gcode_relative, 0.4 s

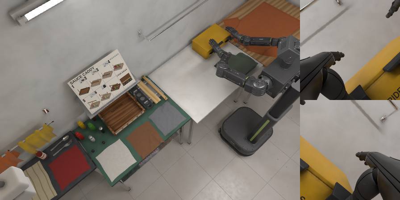R 683 -273 151, 71 0 -71, 71 0 71, 81, tips 7 -11 102, 21 114 89, 3 120 94, -13 114 89, -30 100 76. L 680 -64 151, 69 -17 -71, -68 17 -71, 81, tips 9 12 102, 21 -113 89, 3 -119 94, -13 -115 89, -30 -100 76. Base. Camera -158 1200 1821, 43 -24 -87, -64 -76 -10

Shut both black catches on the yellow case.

T1 G91 G1 X4.6 Y-0.1 Z1.3
T2 G91 G1 X5.1 Y-0.4 Z1.0
T2 M100 (thumb) 2.7 1.8 -0.1
